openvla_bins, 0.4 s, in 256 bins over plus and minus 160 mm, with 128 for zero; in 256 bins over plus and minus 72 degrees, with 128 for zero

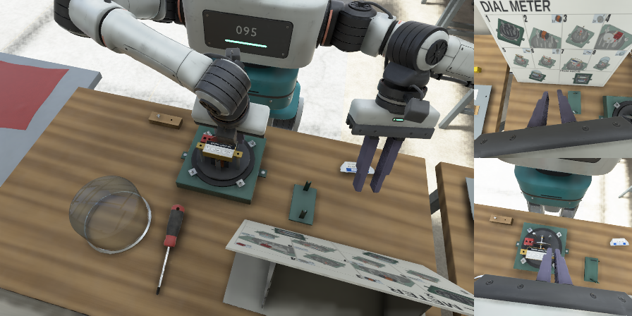R 1 -47 666, 8 19 98, 97 22 -12, 8. L 253 50 580, -3 83 56, -100 -6 2, 22. Base. Camera 1586, 1 -54 -84

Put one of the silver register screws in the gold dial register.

129 137 139 128 128 128 0 128 128 128 128 128 128 45 128 128 128
